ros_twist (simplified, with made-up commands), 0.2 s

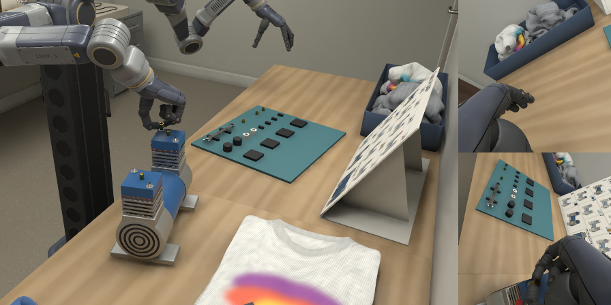R 384 -298 975, 0 0 -100, 50 86 0, 1, tips 18 34 106, 19 55 107, 7 45 62, -10 43 56, -22 42 51. L 374 447 975, 0 0 -100, -97 -26 0, 96, tips 15 12 123, 21 -106 124, 4 -106 125, -13 -107 122, -28 -104 102. Base. Camera 857 -1070 1425, -33 81 -49, 91 40 5

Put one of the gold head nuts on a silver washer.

right_twist: {linear: {x: 0.002, y: -0.001, z: 0.008}, angular: {x: 0.00, y: 0.00, z: 0.00}}
right_gripper: {position: 0.000}
right_thumb: {thumb_x: -0.001, thumb_y: -0.006, thumb_z: 0.003}
right_index: {index_x: -0.002, index_y: 0.009, index_z: 0.003}
right_middle: {middle_x: 0.000, middle_y: 0.000, middle_z: 0.000}
right_ring: {ring_x: 0.000, ring_y: 0.000, ring_z: 0.000}
right_little: {little_x: 0.000, little_y: 0.000, little_z: 0.000}
left_twist: {linear: {x: 0.000, y: 0.000, z: 0.000}, angular: {x: 0.00, y: 0.00, z: 0.00}}
left_gripper: {position: 0.096}
left_thumb: {thumb_x: 0.000, thumb_y: 0.000, thumb_z: 0.000}
left_index: {index_x: 0.000, index_y: 0.000, index_z: 0.000}
left_middle: {middle_x: 0.000, middle_y: 0.000, middle_z: 0.000}
left_ring: {ring_x: 0.000, ring_y: 0.000, ring_z: 0.000}
left_little: {little_x: 0.000, little_y: 0.000, little_z: 0.000}
cmd_vel: {linear: {x: 0.000, y: 0.000}, angular: {z: 0.00}}
